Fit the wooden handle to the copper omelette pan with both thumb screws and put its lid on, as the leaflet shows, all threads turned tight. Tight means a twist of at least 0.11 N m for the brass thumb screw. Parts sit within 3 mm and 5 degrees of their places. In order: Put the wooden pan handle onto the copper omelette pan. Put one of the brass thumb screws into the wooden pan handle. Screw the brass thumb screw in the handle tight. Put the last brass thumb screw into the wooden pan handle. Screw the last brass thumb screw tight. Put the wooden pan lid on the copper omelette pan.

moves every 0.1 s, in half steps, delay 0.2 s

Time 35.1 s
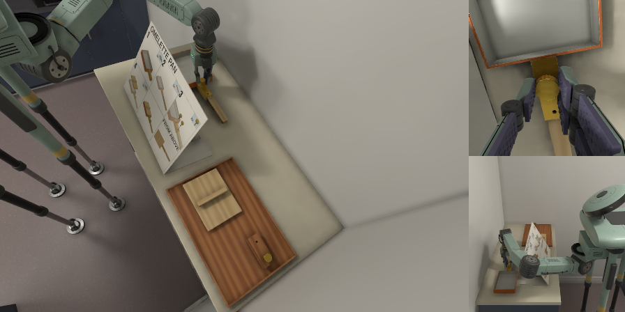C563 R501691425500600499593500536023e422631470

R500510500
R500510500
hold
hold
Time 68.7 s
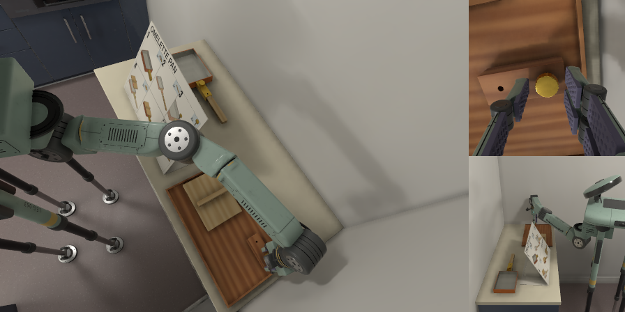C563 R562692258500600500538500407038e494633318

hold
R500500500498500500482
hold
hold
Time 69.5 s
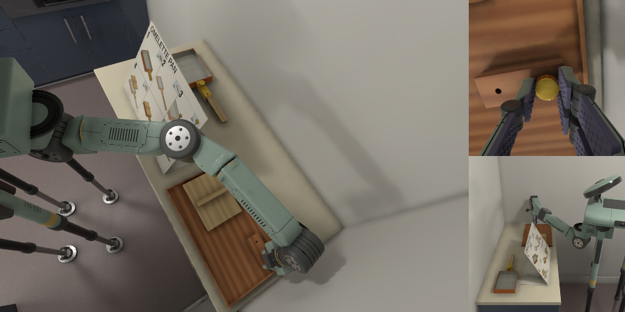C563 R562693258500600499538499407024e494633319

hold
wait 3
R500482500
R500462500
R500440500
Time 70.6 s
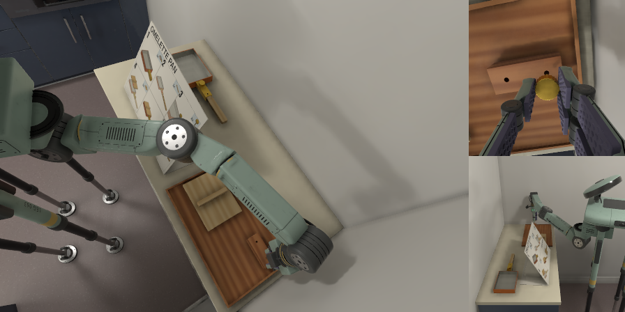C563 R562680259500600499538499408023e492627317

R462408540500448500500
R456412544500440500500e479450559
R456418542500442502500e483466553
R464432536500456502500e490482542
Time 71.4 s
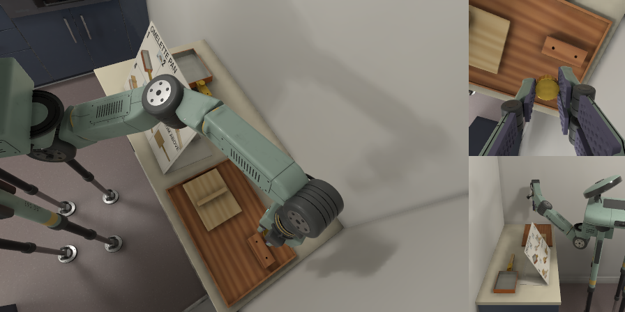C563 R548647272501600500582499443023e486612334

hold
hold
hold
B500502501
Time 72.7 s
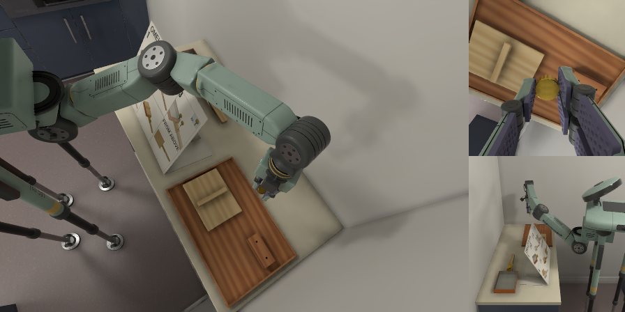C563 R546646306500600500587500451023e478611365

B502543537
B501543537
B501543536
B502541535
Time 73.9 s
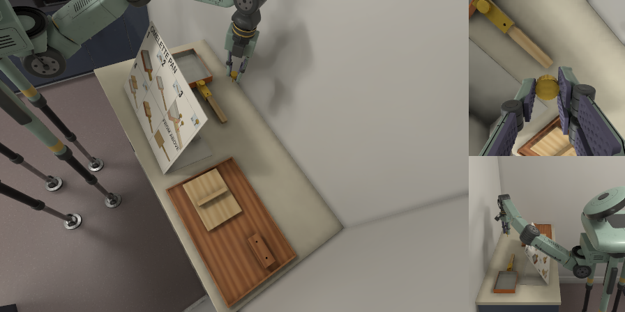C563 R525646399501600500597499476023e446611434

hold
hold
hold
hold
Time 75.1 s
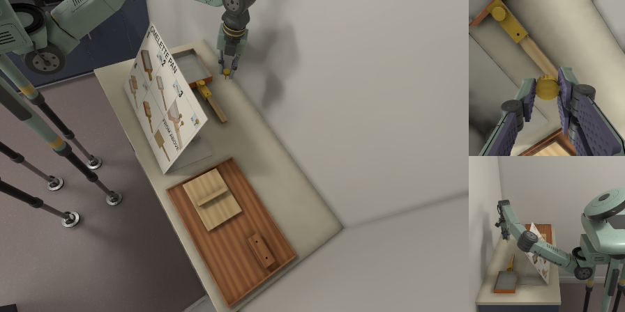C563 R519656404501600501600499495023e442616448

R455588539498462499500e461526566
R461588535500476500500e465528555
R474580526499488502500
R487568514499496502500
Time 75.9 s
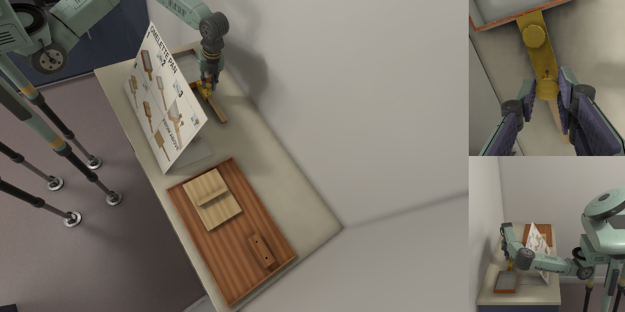C563 R507686414500600500597500525023e432627465

hold
hold
hold
R500502500
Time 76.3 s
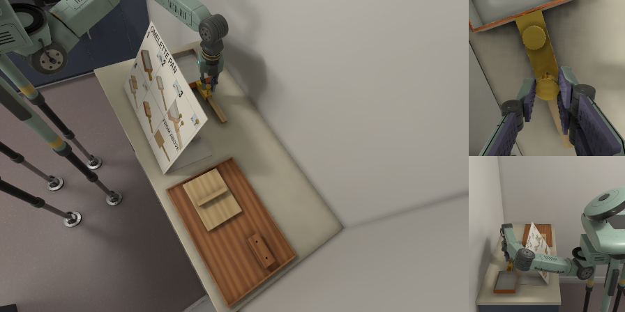C563 R507687414500600500597500525023e432627465

R502508501
R502512501
R501512498
R500510500
R500510500
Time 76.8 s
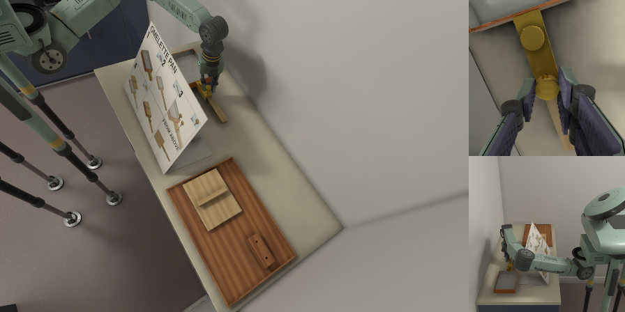C563 R508689414500600500597500525023e433628466

R500510500
R500512500
R500510500
R500510500
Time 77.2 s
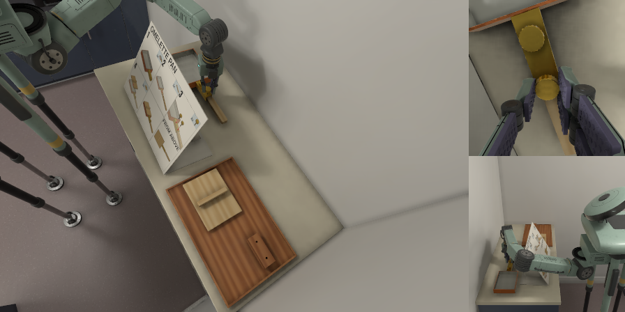C563 R508691414500600500597500525023e433629466

R500510500
R500510500
hold
hold
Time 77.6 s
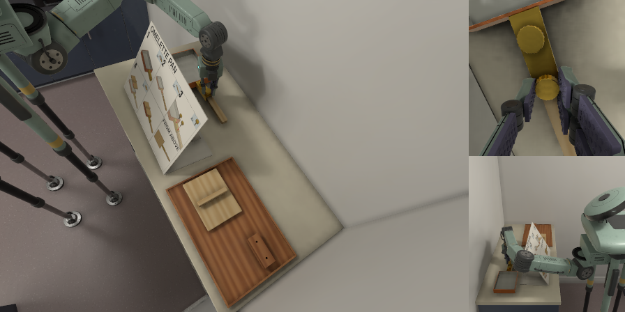C563 R508694414500600500597500525023e433630466

R500500500
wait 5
R500500500500528500500
R500500500500558500500
R500500500500588500500
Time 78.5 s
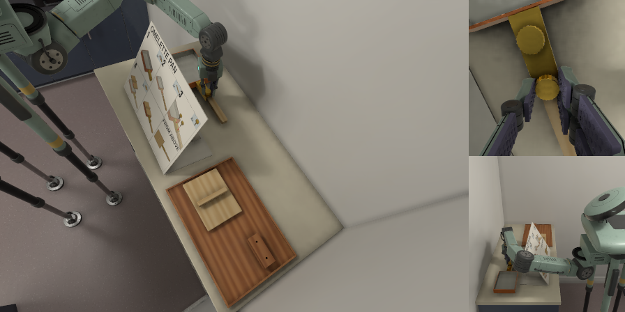C563 R508694414500600500599500512023e433630466

R500500500500604500500
R500500500500614500500
R500500500500616500500
R501500498500616500500
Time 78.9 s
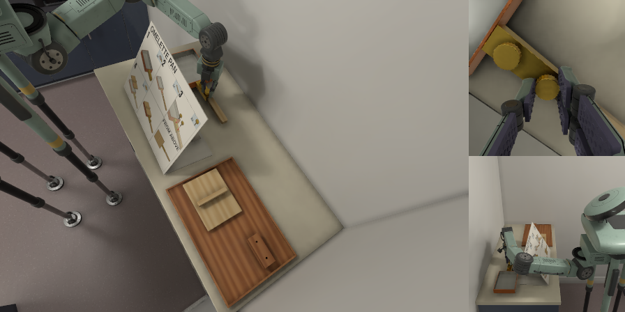C563 R508694414500600500587500450023e434634467

R501500498500618500500
R501500498498618499500
R501500498498620499500
R501500498500618500500
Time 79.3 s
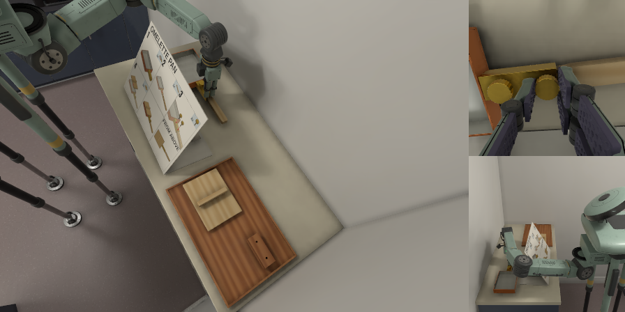C563 R508694415500600500522500403023e435638468

R501500498500618500500
R501500498500618500500e506524501
R500500500498618499500
R500500500498618499500
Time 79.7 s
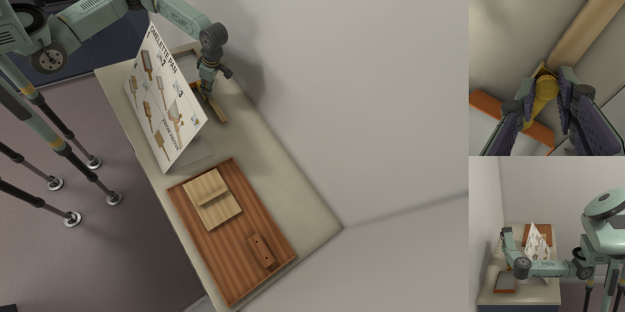C563 R508694414500600500443500418023e436642468

R500500500500616500500
R500500500500616500500
R500500500500618500500
R500500500500618500500
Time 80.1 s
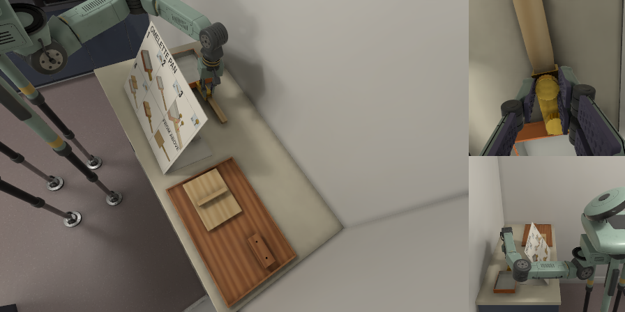C563 R508694414500600500401500488023e436645468

R500500500500618500500
R500500500500614500500
R499500502500616500500
R499500502500618500500
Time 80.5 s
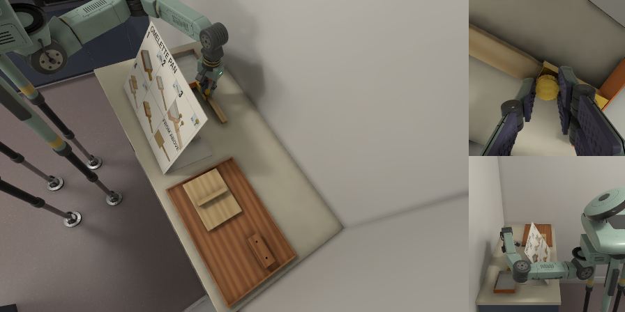C563 R508694414500600500424500565023e437647468

R499500502500616500500
R500500500501600498500e498484499
R500500500501578498500
R499500502500542500500
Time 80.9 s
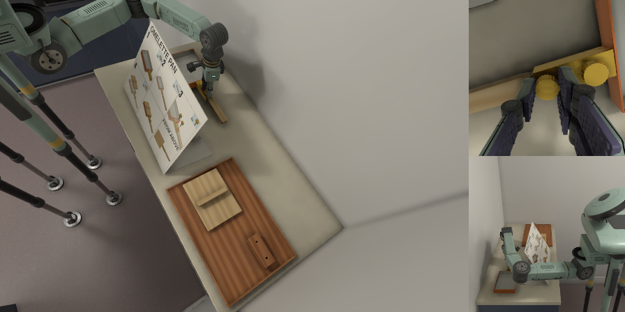C563 R508694414500600500493500600023e437647468

hold
R499500502502502501500
hold
R499500502500500500510
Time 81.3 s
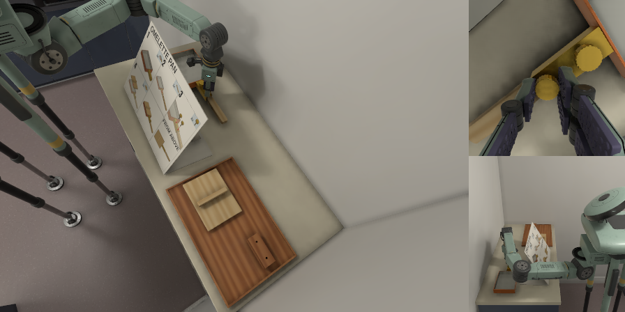C563 R508694414500600500512500599023e436646468

R499502502500500500509
hold
R501500498
R501498498500494500500
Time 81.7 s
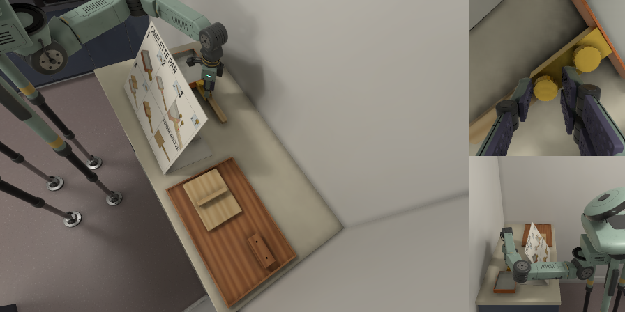C563 R508694415500600500513500599032e436646468

R500500500500468500500
R500500500500438500500
R500500500500410500500
R500500500500392500500
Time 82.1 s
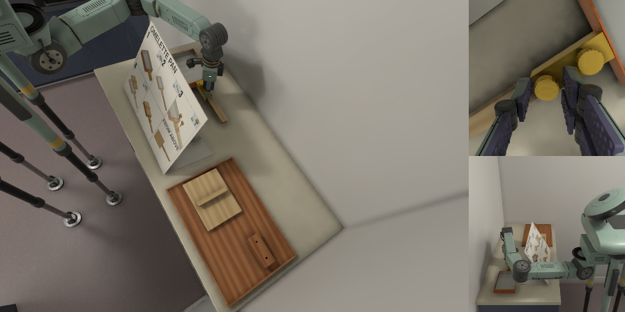C563 R508694415500600500491500600032e436646468

R500500500500384500500
R500500500500382500500
R500500500500384500500
R500500500500384500500
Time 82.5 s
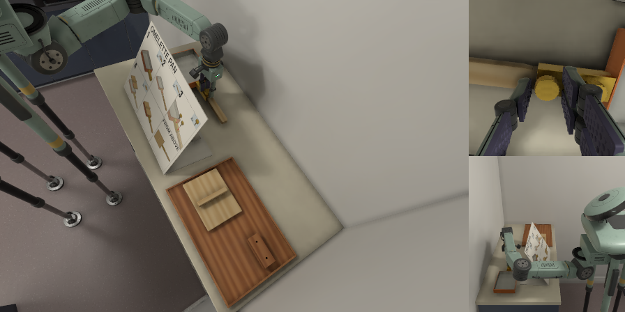C563 R508694415500600501422499563032e436643468

R500498500500382500500
R500500500500382500500
R500500500498384499500
R500500500500384500500
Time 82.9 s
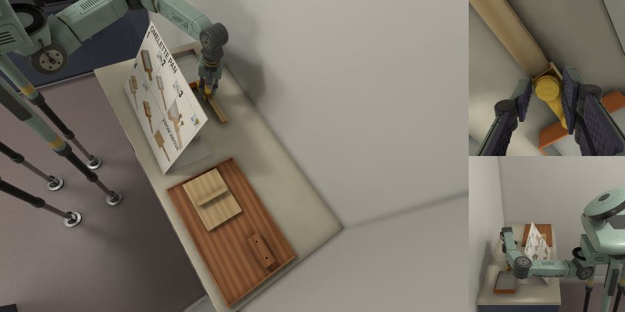C563 R508694414499600500403499474032e435639468

R500500500500384500500
R500500500500386500500
R500498500500382500500
R498500499500384500500
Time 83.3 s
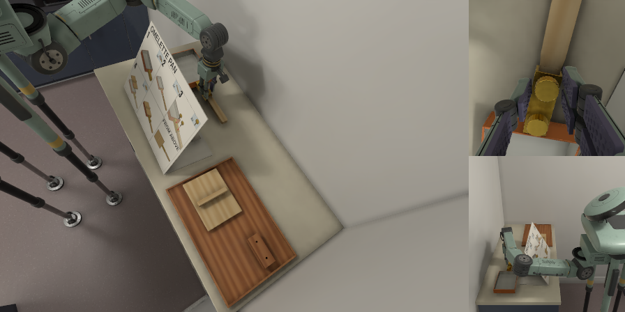C563 R508694415500600500445500417032e434635467

R500500500500382500500
R500500500500384500500
R500498500500382500500
R500500500500384500500e498494499
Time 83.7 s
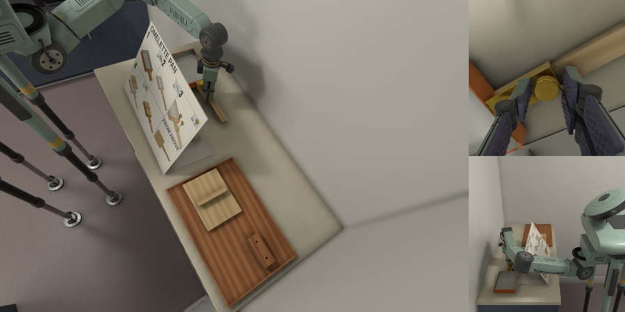C563 R508694415500600500525500403032e433630466

R500500500500384500500e501506503
R500502500500384500500
R500500500500398500500e498494499
R500498500500418500500e501510503
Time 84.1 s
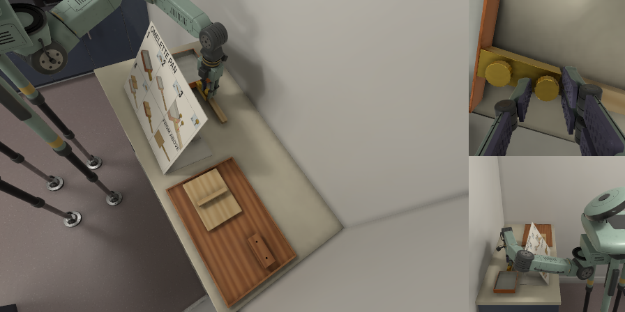C563 R508694415500600500588500453032e433628466

R500500500500450500500
R500500500500480500500
hold
R500500500500500500500
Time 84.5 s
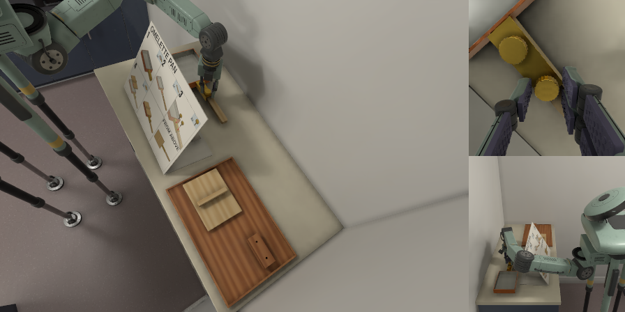C563 R508694415500600500600500491032e433629466

hold
R500500500500500500488
R500500500
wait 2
R500500500500506500500
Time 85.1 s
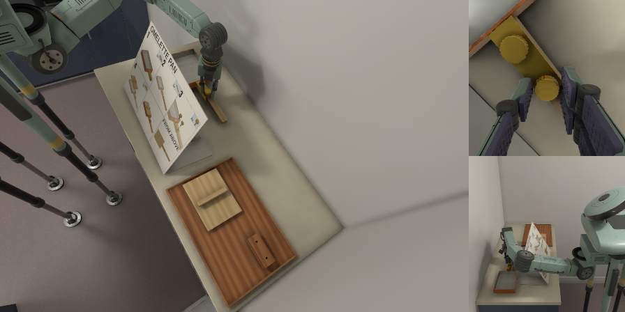C563 R508694415500600500600500491024e433629466

R500500500500534500500
R500500500500568500495
R500500500500596500500
R500500500500608500500
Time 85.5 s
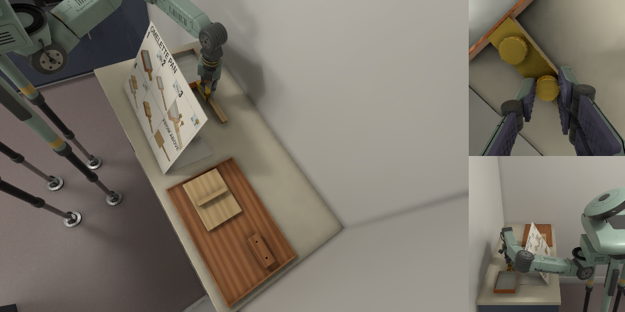C563 R508694415500600500597500475023e433631466

R500500500500614500500
R500500500500616500500
R500500500500618500500
R500500500500616500500
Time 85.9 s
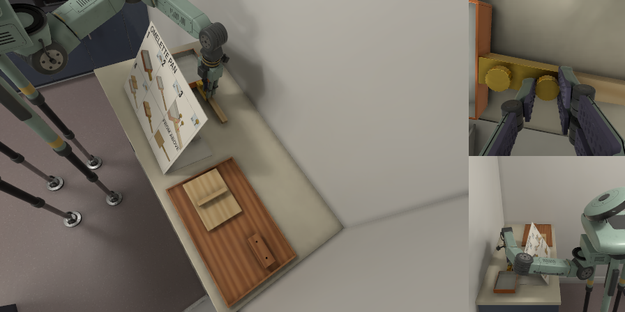C563 R508694415500600500552500414023e434635467

R500500500500616500500
R500500500500610500500e506524502
R500500500500588500500
R500500500500558500500
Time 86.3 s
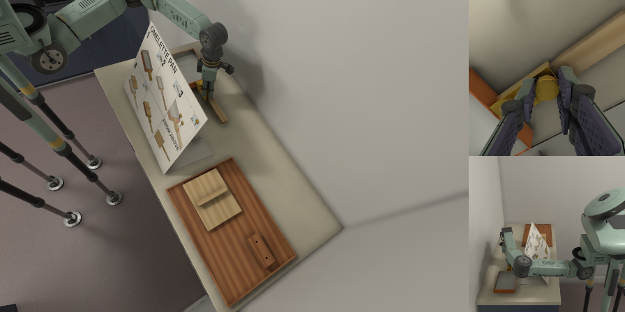C563 R508694415500600500472500404023e435639468

R500500500500542500500
R500500500500538500500
R500500500500538500500
R500500500500544500500
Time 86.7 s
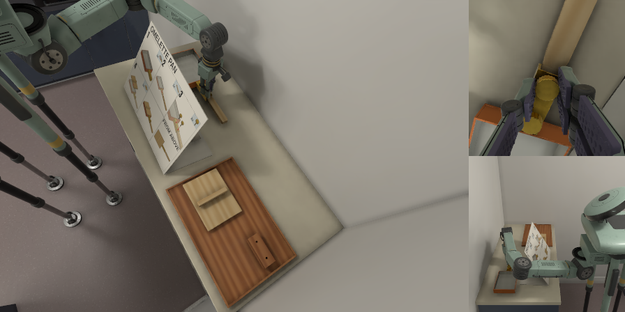C563 R508694415500600500435500424023e435641468

R500500500500570500500
R500500500500598500500
R498502499500612500500
R498502499500616500500
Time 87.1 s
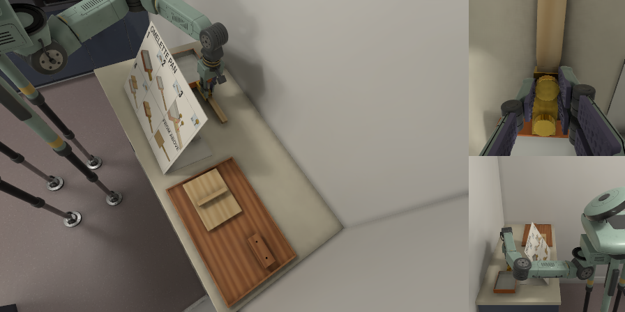C563 R508694415500600500406500466023e436643468

R500502500500620500500
R500502500500620500500
R500502500500616500500
R500502500500618500500
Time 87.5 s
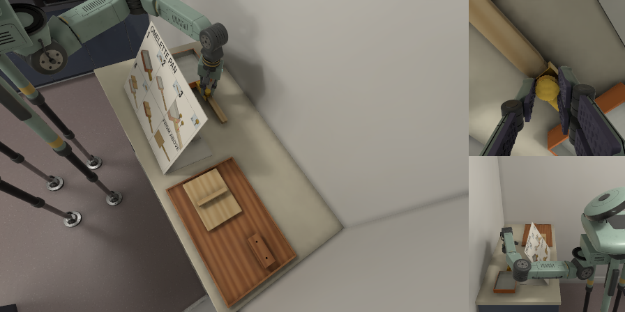C563 R508694414500600500407500537023e436645468

R500502500500618500500
R499502502500616500500
R499502502500606500500e502516501
R499502502500588500500
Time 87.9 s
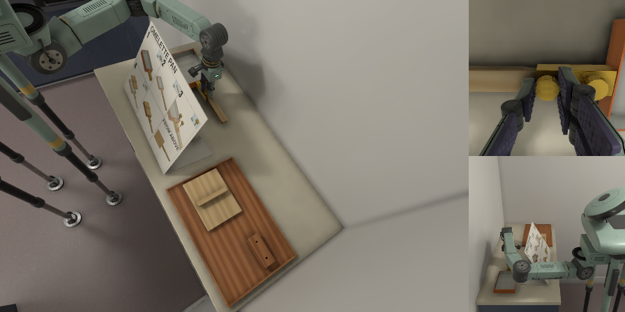C563 R508694414500600500475500597023e437647468

R500502500500554500500
R500502500500522500500
hold
hold
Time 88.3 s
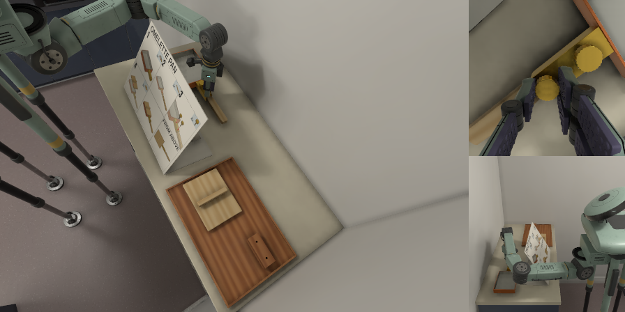C563 R508694414500600500517500599023e437649468

R499502502500500500510
R499502502500500500509
hold
hold
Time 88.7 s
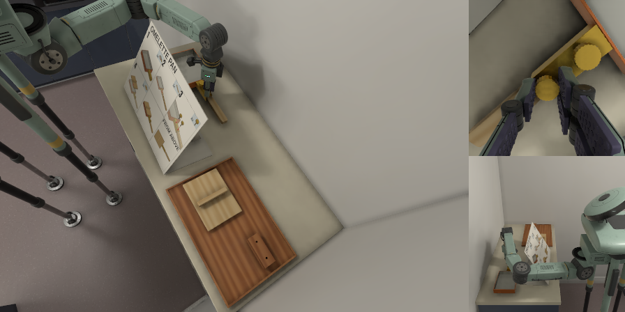C563 R508694415500600500517500598026e437649468

R501498498500494500500
R503498499500466500500
R502500501500432500500
R500500500500406500500
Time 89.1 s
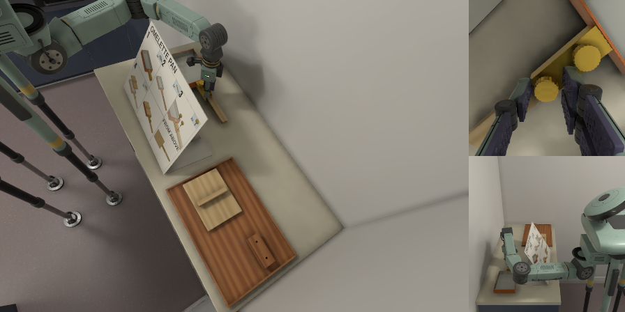C563 R508694414500600500513500599032e437649468

R498500499500392500500
R498500499500384500500
R500500500500382500500
R502500501500384500500e501492498
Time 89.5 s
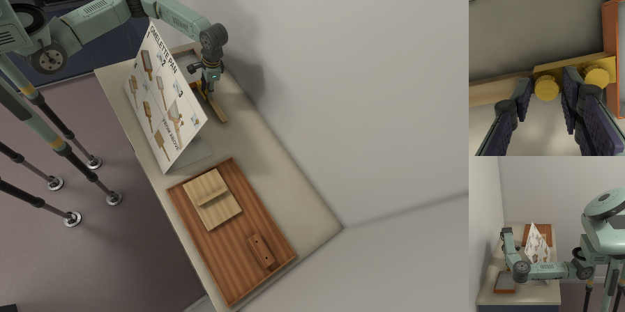C563 R508694414500600500448500585032e437647468

R500500500500382500500
R500500500500382500500
R500500500500382500500
R500500500500382500500
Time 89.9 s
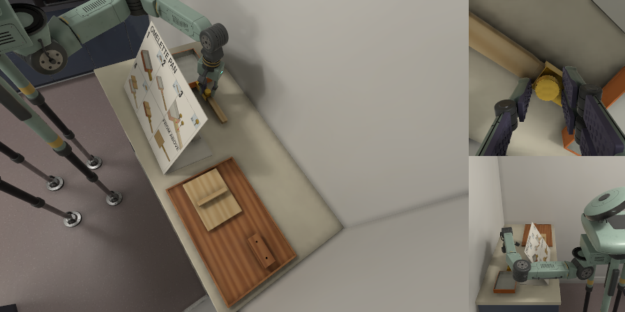C563 R508694414499600500402499519032e436644468

R500500500500384500500
R500500500500386500500e495492502
R500498500500382500500
R500500500500384500500
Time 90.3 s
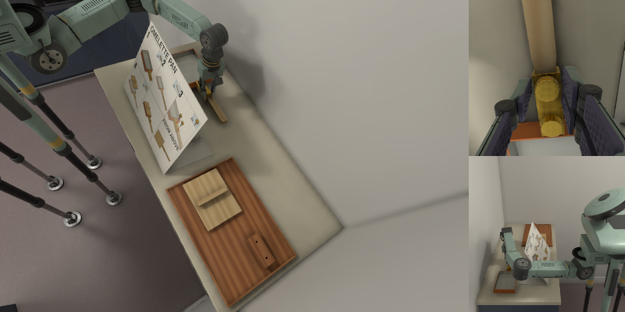C563 R508694414499600500421499439032e436642468

R500500500500384500500
R500500500500382500500
R500498500500384500500
R500500500500382500500
